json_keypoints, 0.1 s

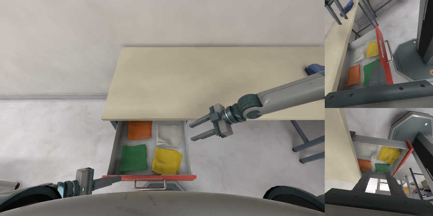R 394 -145 928, -1 63 -78, -100 0 2, 56. L 211 203 828, 30 -66 -69, -92 0 -40, 0. Base. Head 0 55. Camera 125 1 1510, 57 0 -82, 0 -100 0
{"right": {"points": [395.5, -219.9, 1021.0, 432.0, -144.5, 927.0, 355.9, -144.7, 928.1]}, "left": {"points": [175.1, 281.5, 910.7, 201.8, 202.5, 823.8, 220.1, 202.5, 831.8]}, "base": [0.0, 0.0, 0.000], "head": [0.001, 0.959]}

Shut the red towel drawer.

{"right": {"points": [393.6, -241.0, 1034.3, 432.7, -167.7, 939.0, 353.7, -167.8, 939.3]}, "left": {"points": [147.5, 272.4, 893.7, 181.8, 195.1, 808.0, 199.7, 195.1, 817.5]}}
